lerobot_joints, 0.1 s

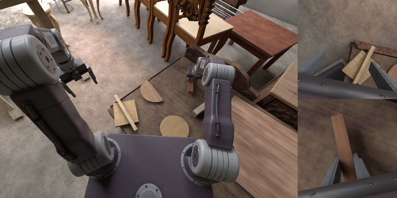R joints 9 70 60 1 30 -1, 638 -278 420, 34 -5 -94, -15 -99 0, 29. L joints 27 18 102 0 60 18, 374 350 639, 0 0 -100, 71 -70 0, 110. Torso joints 268. Camera 10 4 1165, 51 3 -86, 5 -100 0
{"right_j1.pos": 9.0, "right_j2.pos": 69.8, "right_j3.pos": 60.2, "right_j4.pos": 0.5, "right_j5.pos": 29.7, "right_j6.pos": -0.8, "right_grip.pos": 26, "left_j1.pos": 27.5, "left_j2.pos": 17.5, "left_j3.pos": 102.5, "left_j4.pos": -0.1, "left_j5.pos": 60.0, "left_j6.pos": 17.8, "left_grip.pos": 100, "t1.pos": 268.3}

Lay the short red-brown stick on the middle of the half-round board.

{"right_j1.pos": 5.4, "right_j2.pos": 62.8, "right_j3.pos": 70.5, "right_j4.pos": 1.3, "right_j5.pos": 26.6, "right_j6.pos": -2.3, "right_grip.pos": 0, "left_j1.pos": 27.5, "left_j2.pos": 17.5, "left_j3.pos": 102.5, "left_j4.pos": 0.0, "left_j5.pos": 59.9, "left_j6.pos": 17.7, "left_grip.pos": 100, "t1.pos": 268.3}
